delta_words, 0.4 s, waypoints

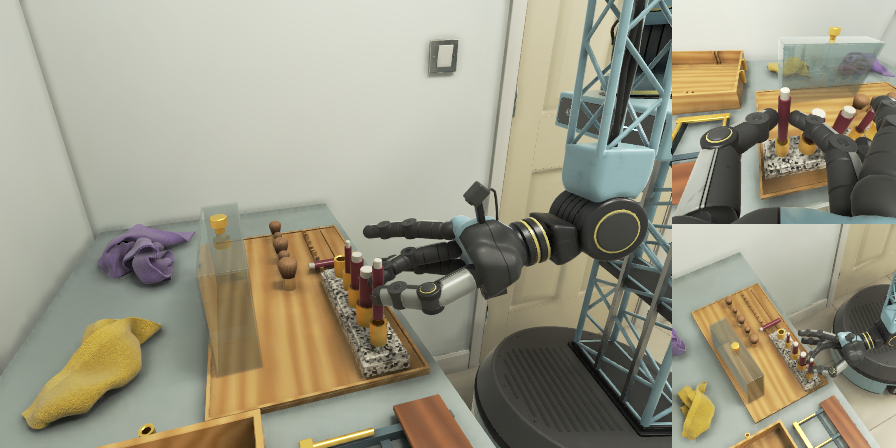R 56 288 450, -96 27 -5, -5 1 100, 11, tips 0 -18 176, 30 111 167, 0 16 178, -30 111 168. Base. Camera 417, -2 40 92, 100 4 0

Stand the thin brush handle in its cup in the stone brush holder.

R down 10 tipaway 0 close 11t500503499i500501500m500495498r500500500 B500500500
